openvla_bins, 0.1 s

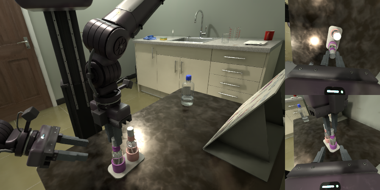R -169 155 463, 87 27 40, 28 39 -88, 48. L -81 130 479, 6 90 42, 79 21 -57, 20. Base. Camera 436, -6 -91 -42

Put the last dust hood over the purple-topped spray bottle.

128 128 128 128 128 128 111 128 128 128 128 128 128 78 128 128 128
